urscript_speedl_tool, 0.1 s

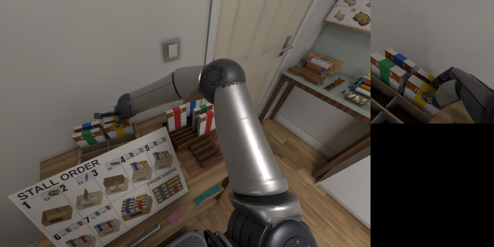R -282 467 410, -37 92 -14, -36 0 93, 7, tips 13 26 104, 13 53 105, 6 38 53, -8 36 47. Base. Head -29 49. Camera 649, 0 75 66, 100 0 0

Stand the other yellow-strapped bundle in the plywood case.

speedl(in_tool([-0.003, 0.000, 0.006, 0.00, 0.00, 0.00]), a=5)
rq_move(255)
set_thumb([0.000, 0.000, 0.000])
set_index([0.000, 0.000, 0.000])
set_middle([0.000, 0.000, 0.000])
set_ring([0.000, 0.000, 0.000])
set_base([0.000, 0.000, 0.00])
set_head([0.00, 0.00])
